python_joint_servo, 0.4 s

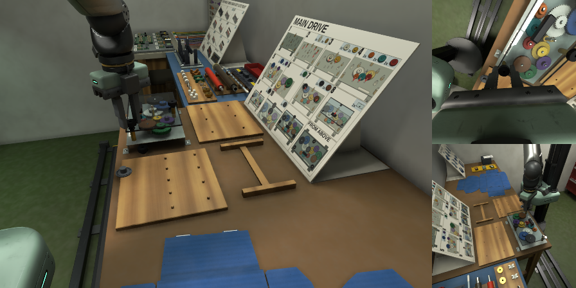R joints -22 23 43 109 -19 55 -51, 296 389 85, 0 0 -100, 82 57 0, 25. Torso joints 397. Base. Camera 365 -201 362, 19 83 -53, 97 -23 -2
arm.servo_j([-0.381, 0.406, 0.745, 1.900, -0.333, 0.959, -0.898])
arm.gripper.move(0.025)
torso.move(0.397)
base.move(0.000, 0.000, 0.000)

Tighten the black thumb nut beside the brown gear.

arm.servo_j([-0.540, 0.361, 0.544, 1.904, -0.233, 0.935, -0.089])
arm.gripper.move(0.021)
